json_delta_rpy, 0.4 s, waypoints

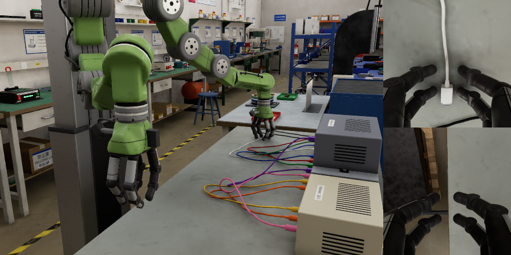R 359 -440 191, 0 -1 -100, -1 100 -1, 18, tips 19 -17 146, 18 17 147, -18 17 147, -18 -17 147. L 344 655 15, 0 0 -100, -88 47 0, 29, tips 18 22 147, 18 -23 146, -18 -22 146, -18 22 146. Base. Camera 719 -964 487, -40 88 -25, 91 41 -2

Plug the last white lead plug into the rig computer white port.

{"right": {"position": {"x": 0.0, "y": 0.2, "z": 0.3}, "index": {"index_x": 0.0, "index_y": 0.4, "index_z": 0.2}, "middle": {"middle_x": 0.0, "middle_y": -0.1, "middle_z": 0.0}, "ring": {"ring_x": 0.0, "ring_y": 0.1, "ring_z": 0.0}}, "left": {"position": {"x": -1.0, "y": -1.5, "z": -2.7}, "rotation": {"roll": -0.1, "pitch": 0.2, "yaw": 0.0}, "grip": 0.11, "thumb": {"thumb_x": 0.0, "thumb_y": -8.5, "thumb_z": 0.0}, "index": {"index_x": 0.0, "index_y": 8.1, "index_z": -0.1}, "middle": {"middle_x": 0.0, "middle_y": 7.9, "middle_z": 0.0}, "ring": {"ring_x": 0.0, "ring_y": -6.6, "ring_z": 0.0}}, "base": {"forward": 0.1, "left": 0.0, "turn_left": 0.0}}
